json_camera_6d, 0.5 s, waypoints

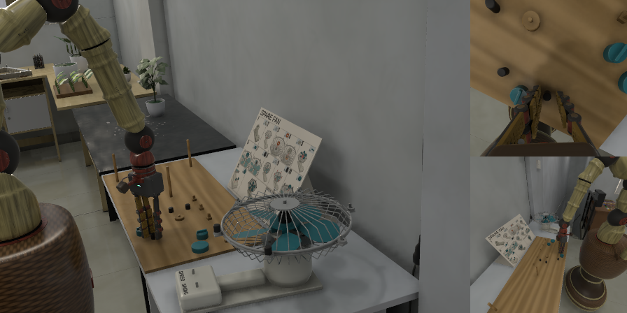R -235 212 1592, 8 94 34, 79 14 -59, 28. Base. Camera 1476, -8 -94 -33
{"arm": {"position": [-0.235, 0.212, 1.592], "rotation": [0.606, -0.315, 0.731, 0.791, 0.145, -0.594], "gripper": 0.028}, "base": [0.000, 0.000, 0.000]}

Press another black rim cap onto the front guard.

{"arm": {"position": [-0.234, 0.213, 1.593], "rotation": [0.605, -0.317, 0.730, 0.792, 0.146, -0.593], "gripper": 0.000}, "base": [0.000, 0.000, 0.000]}
